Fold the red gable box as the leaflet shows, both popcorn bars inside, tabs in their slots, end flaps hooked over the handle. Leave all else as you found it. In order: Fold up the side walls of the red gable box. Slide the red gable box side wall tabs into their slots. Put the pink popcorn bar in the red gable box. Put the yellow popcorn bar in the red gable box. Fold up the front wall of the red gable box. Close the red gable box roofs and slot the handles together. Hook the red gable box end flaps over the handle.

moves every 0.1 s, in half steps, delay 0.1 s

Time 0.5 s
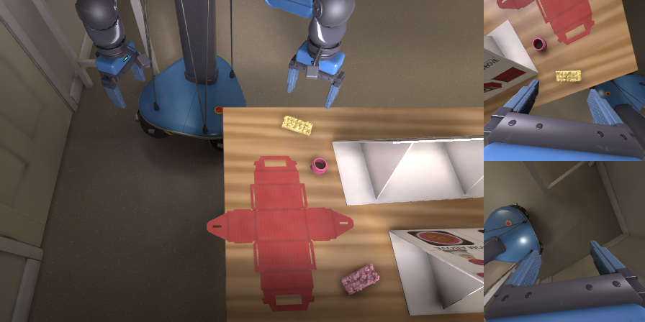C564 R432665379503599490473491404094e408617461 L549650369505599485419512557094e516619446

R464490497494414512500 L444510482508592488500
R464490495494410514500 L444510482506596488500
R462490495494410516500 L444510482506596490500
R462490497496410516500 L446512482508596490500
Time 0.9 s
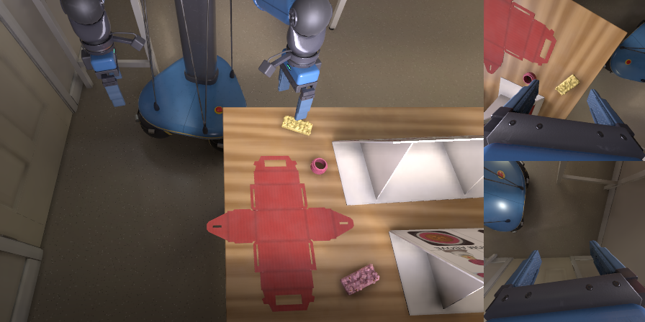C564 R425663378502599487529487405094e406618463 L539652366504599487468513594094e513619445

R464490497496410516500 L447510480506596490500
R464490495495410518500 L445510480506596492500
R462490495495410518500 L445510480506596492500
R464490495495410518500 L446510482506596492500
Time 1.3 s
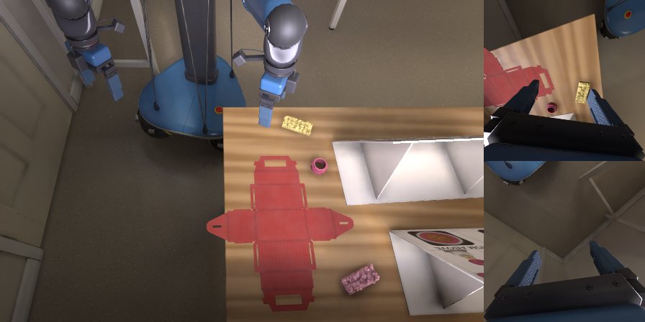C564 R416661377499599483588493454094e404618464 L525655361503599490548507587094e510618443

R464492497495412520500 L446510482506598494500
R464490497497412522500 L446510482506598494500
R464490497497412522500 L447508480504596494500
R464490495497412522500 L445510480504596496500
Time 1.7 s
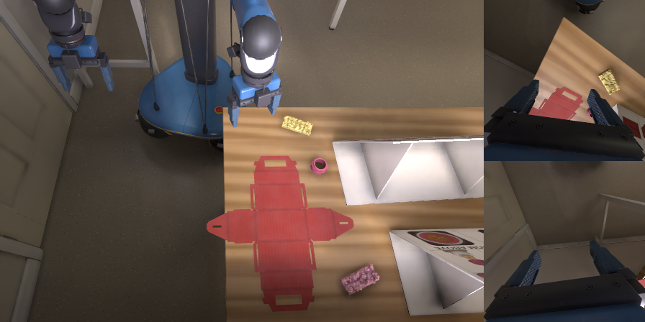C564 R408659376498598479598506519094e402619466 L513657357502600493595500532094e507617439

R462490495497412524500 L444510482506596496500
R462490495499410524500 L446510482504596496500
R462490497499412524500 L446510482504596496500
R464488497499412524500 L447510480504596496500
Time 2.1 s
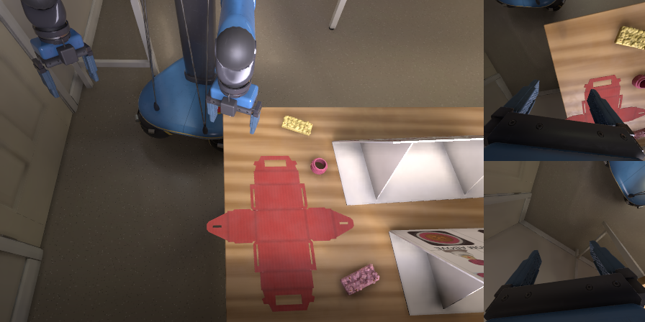C564 R400657375496597476562521576094e400619467 L501660353501600495592497460094e503615435

R468490497499424522500 L445510482504598498500
R476494497499442518500 L444510482504598500500
R486496500500464512500 L446510482504596500500
R496498500 L447508480504596500500
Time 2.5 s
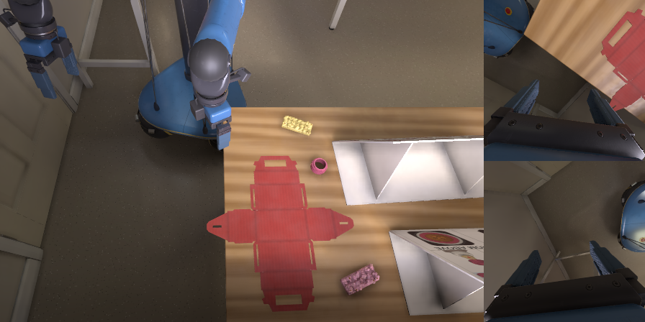C564 R394655375495596474517527595094e398620467 L490662349501600498549498413094e499612430

L452508485502584500500
R500500500500500500500 L462506487500566500500
L478504493500542500500
L492500498
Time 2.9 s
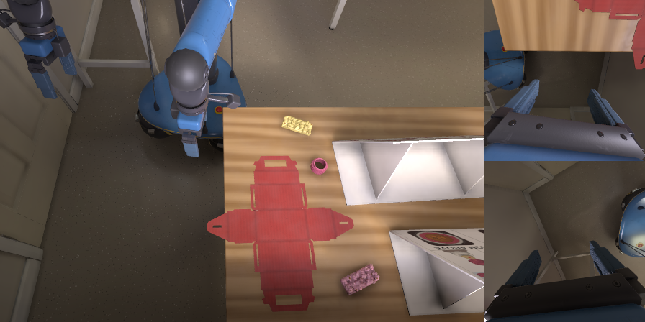C564 R394655375495596473510527596094e398620468 L479664346500600500484500401094e495609424

L500500500500502500500
hold
hold
L500498500 B502502501
B507506505
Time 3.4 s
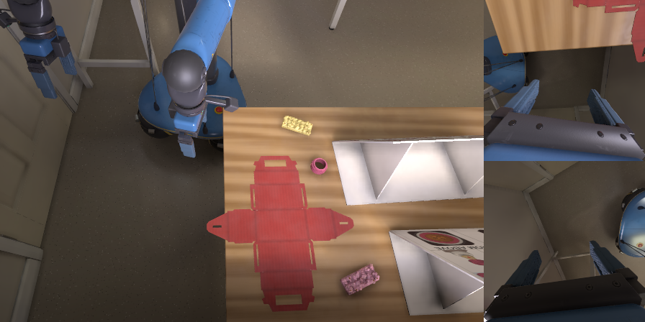C564 R394655375495596473510527596094e398620468 L479664345500600500480500402094e494608424

B514513510
B521519514
B525523516
B528525519
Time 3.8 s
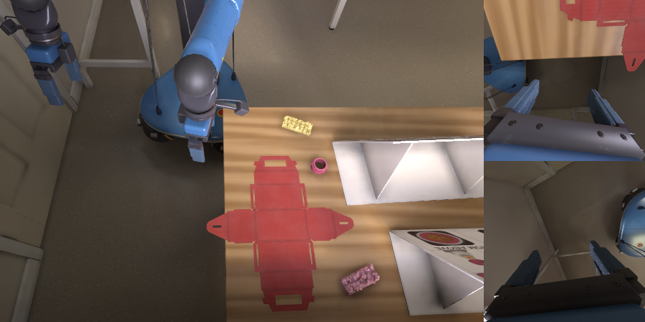C564 R399655369496596473508528596094e403620460 L485663342501600499483500402094e500608419

B529527520
B528526519
B525523517
B521519515
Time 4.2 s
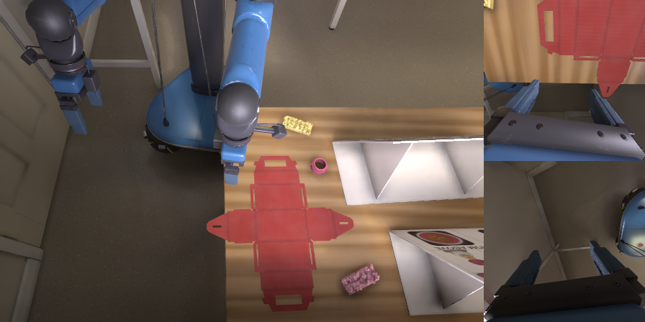C564 R418655349497596473502527596094e414620442 L506664327500600500489500401094e514608407

B516514511
B509508506
hold
hold
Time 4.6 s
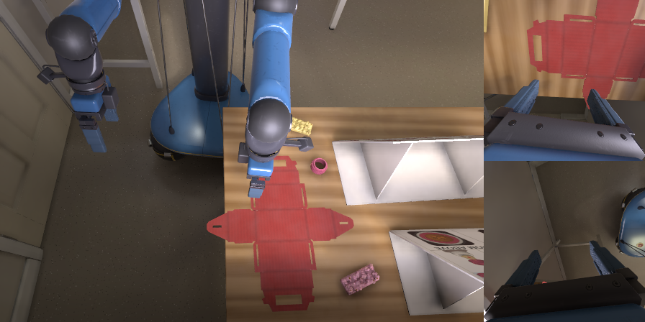C564 R429655339498596473498527596094e421620433 L517664321500600500492500400094e522608401

B501501500
B502502501
B503503502
B504503503
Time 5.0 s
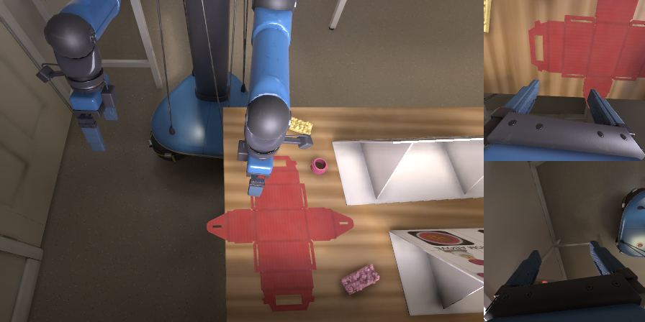C564 R428655340498596473498527596094e422620432 L517663321501600500493500400094e523608400

B505504503
B505504503
B504504503
B505504503
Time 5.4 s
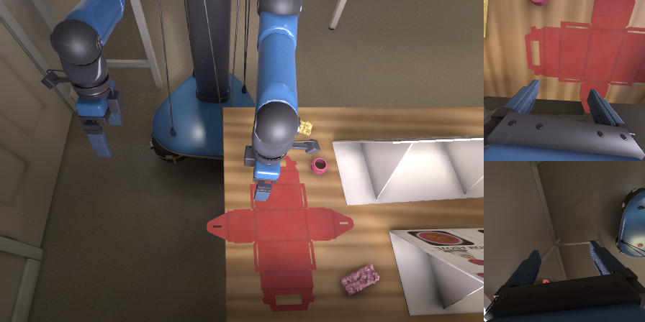C564 R432655337498596473497527596094e424620430 L520664319500600500493500400094e525608399

B506505504
B507506505
B507507505
B507507504
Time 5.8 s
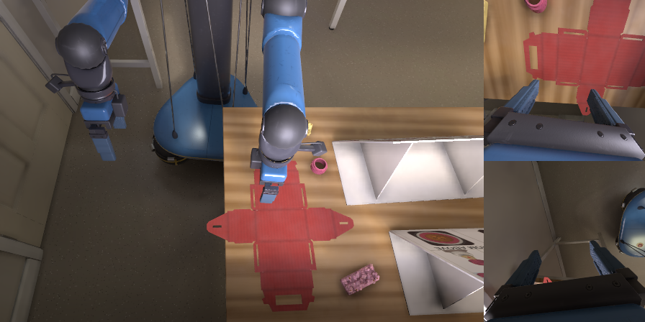C564 R434655335499596473497527596094e426620426 L523664318500600500494500400094e528608397

B507507505
B508507505
B508507505
B508507505
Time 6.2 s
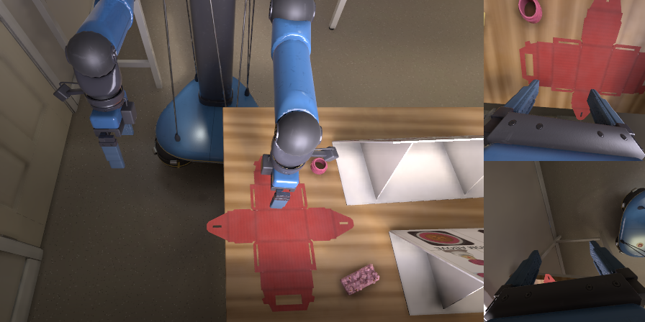C564 R440655330499596473495527596094e430620422 L529664314500600500496500400094e532608394

B508507506
B508507505
B508507505
B507507505
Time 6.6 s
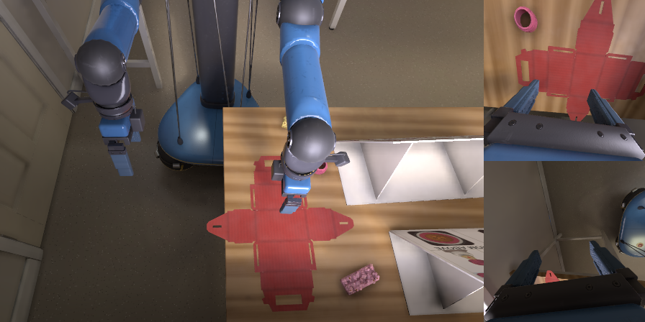C564 R445655326499596473493527596094e434620418 L534664312500600500498500400094e536608391

B507506505
B507506505
B507506505
B507506504
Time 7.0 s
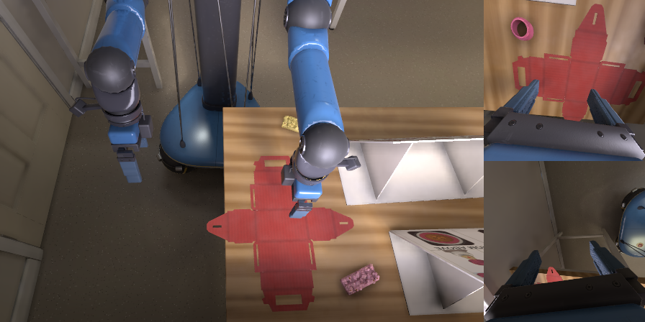C564 R450655322500596473492527596094e437620414 L540664309500600500499500400094e540608389

B506505504
B506505504
B505505504
B504504503
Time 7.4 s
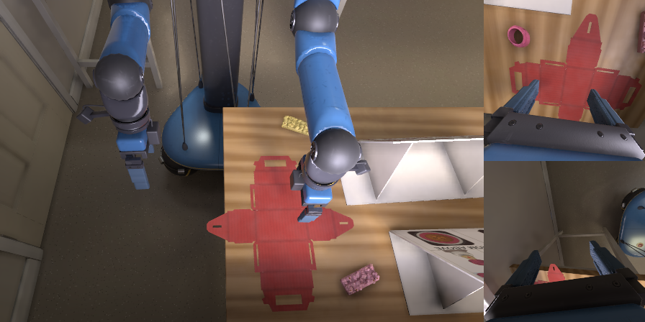C564 R454655318500596473491527596094e440620410 L544664307500600500501500400094e543608387

B503503502
B504503502
B503503502
B502502501
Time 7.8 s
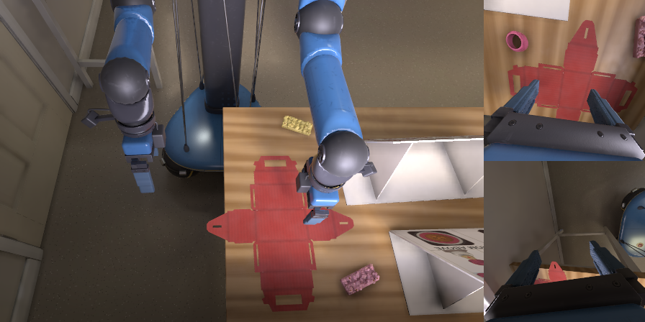C564 R457655317500596473490527596094e442620408 L547664306500600500501500400094e546608386

hold
hold
hold
hold
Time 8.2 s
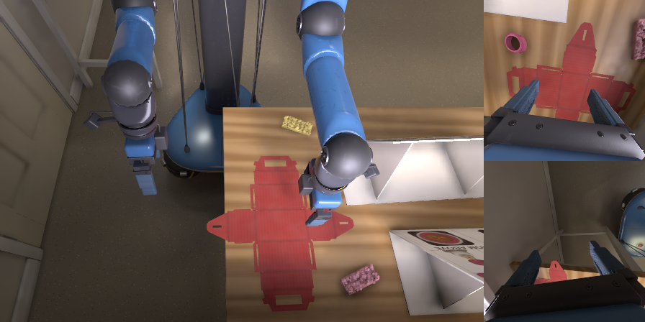C564 R458655316500596473490527596094e443620408 L548664305500600500502500400094e546608385

hold
hold
hold
hold
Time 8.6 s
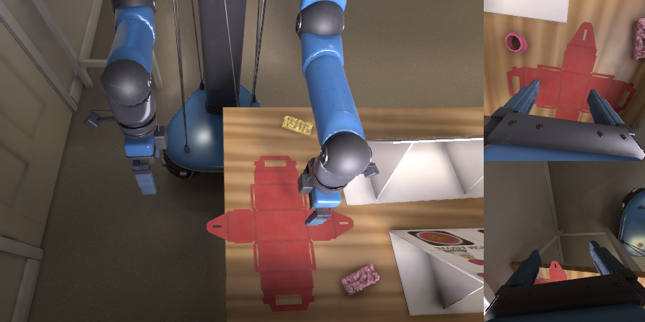C564 R458655316500596473490527596094e443620408 L547664305500600500502500400094e546608385

hold
hold
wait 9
R500498500e500506498 L500498500e500506500
Re501514496 Le500514500
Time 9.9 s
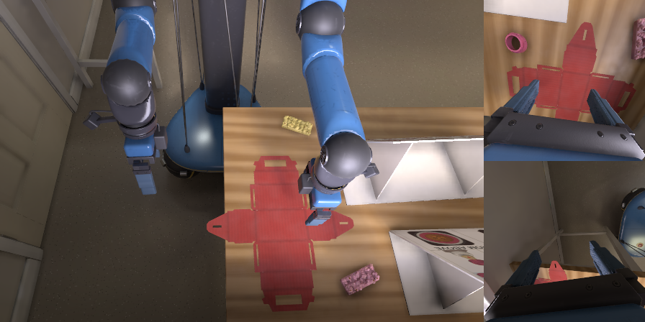C564 R458655316500596473490527596094e443620408 L548664305500600500502500400094e546608385

Re502522492 Le500522498
R500498500e502528490 Le500528498
Re503532488 L500498500e501532496
Re503532486 Le499534494
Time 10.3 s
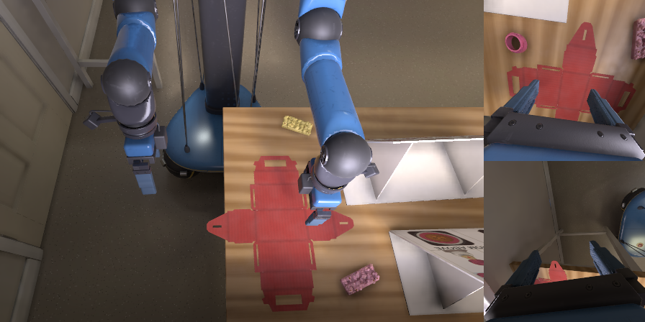C564 R458655316500596473490527596094e443624406 L548664305500600500502500400094e546613385

Re503532486 Le499534494
Re503530486 Le499532494
Re503528486 Le499528494
R500500500e503522488 Le499522494
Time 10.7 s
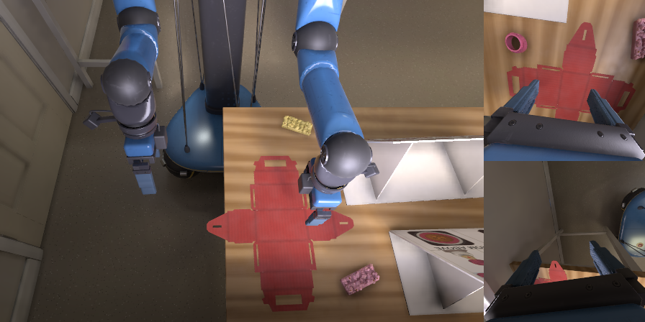C564 R458655316500596473490527596094e443631404 L548664305500600500502500400094e546620384

Re502516492 L500502500e501516496
Le500508498
hold
hold
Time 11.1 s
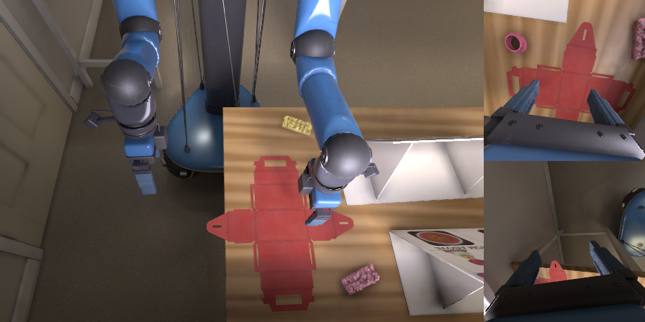C564 R458655316500596473490527596094e444635402 L548664305500600500502500400094e546624383

L500500502
hold
hold
R510512502 L512512493
R523526506500502498500 L527526484500498500500
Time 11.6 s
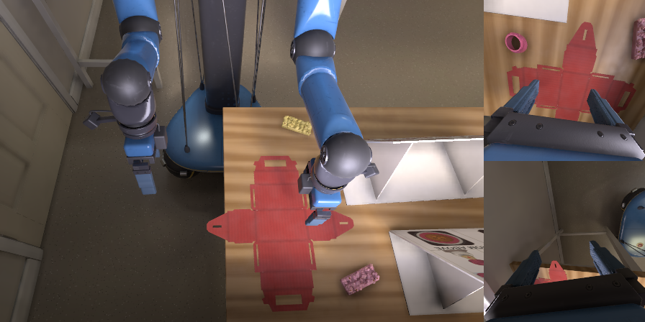C564 R458655316501596473490527596094e444635402 L548664305500600500501500400094e546624383

R537542509500506498500 L543540476500496500500
R547552509499506498500 L555548470500496500500
R541546508499504498500 L549544475
R529530507500504498500 L533530481500498500500
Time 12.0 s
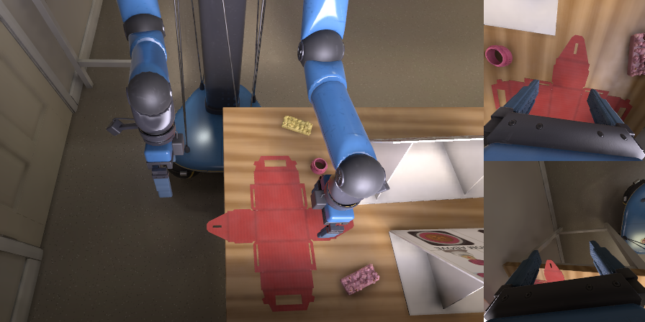C564 R465663317501596473493527596094e445636405 L556672300500600501504501400094e550621379

R513514505 L515514489498498500500
L505502497
hold
hold
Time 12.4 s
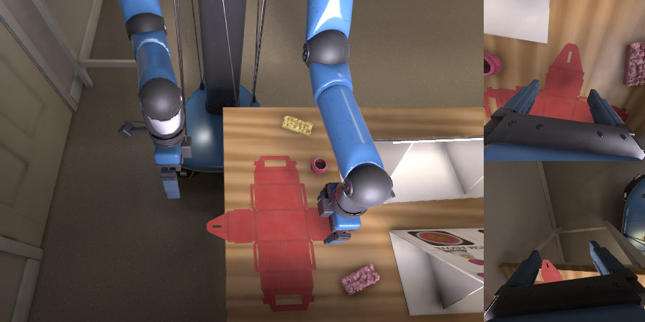C564 R469668318501596473495527596094e446636407 L561676298500600500505500400094e552619377

L500516500
L500532500
L500538500
R500500500 L500536500
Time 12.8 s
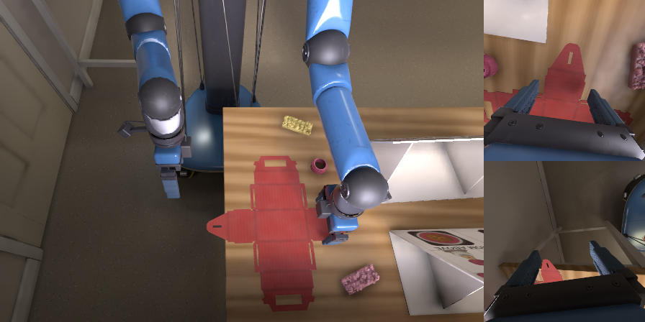C564 R469668318501596473495527596094e446636407 L561681298500600500505500400094e552619377

L500528500
L500518500
L500508500
hold
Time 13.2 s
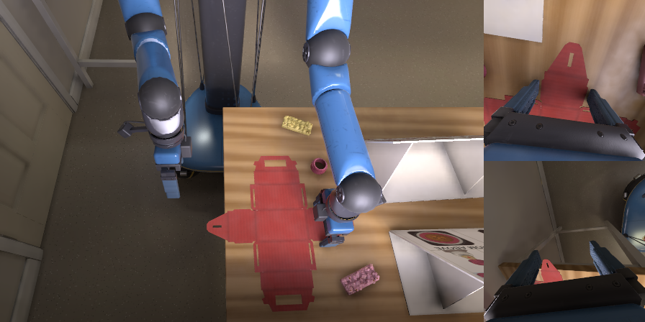C564 R469667318501596473495527596094e446636407 L561686297500600500505500400094e552619377

hold
L500506502500500502476
hold
hold
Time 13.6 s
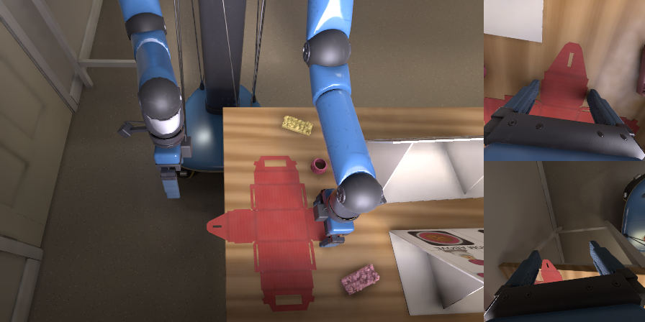C564 R469668318501596473495527596094e446636407 L561686297500600500505500400094e552619376

hold
L500506502500500500500
hold
hold
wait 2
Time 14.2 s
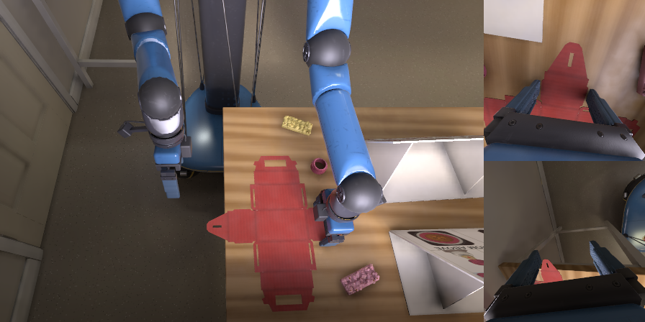C564 R469668318501596473495527596094e446636407 L561686297500600500505500400090e552619377

hold
hold
hold
L484504515
L468502531
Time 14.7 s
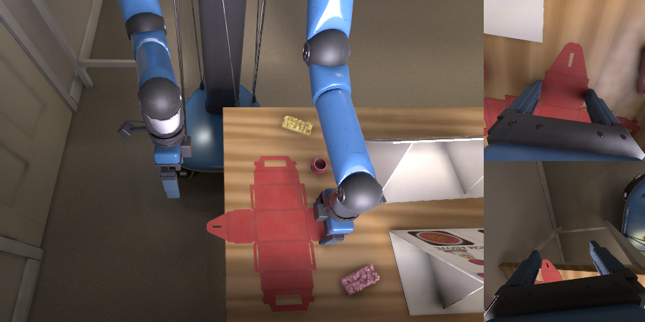C564 R469668319501596473495527596094e446636407 L561686298500600500505500400084e552619376

L455502549
L448502561
L449498564501500494500
L459496560501500486500
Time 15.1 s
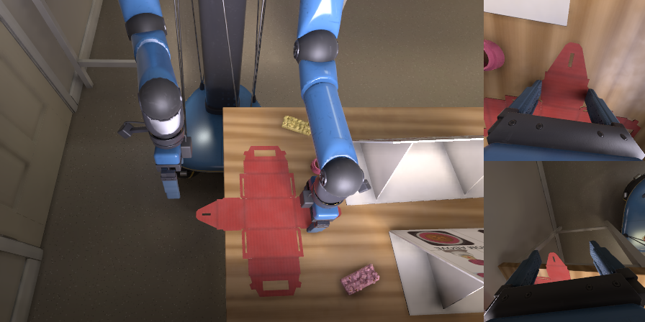C564 R469668318501596473495527596094e446636407 L552685307500600500505500400084e548627387

L468492554502500476500
L476488546502500467500
L483488535502500466500
L488488524502500466500
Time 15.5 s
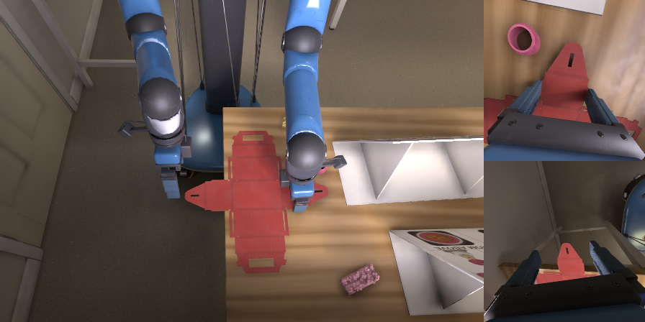C564 R469668318501596473495527596094e446636407 L545684318514599500505500400084e542632398

L493488513502500466500
L495490505503500464500
L494490501503500464500
L494490499502500467500
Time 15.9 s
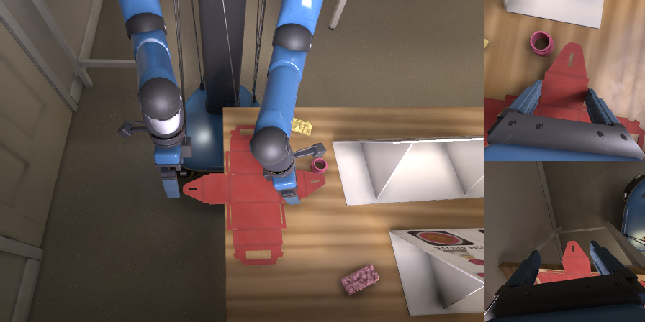C564 R469668318501596473495527596094e446636407 L543681322542591502505500400084e537632399

L494490499502500474500
L496492499501500480510
L498496500500500490500
hold
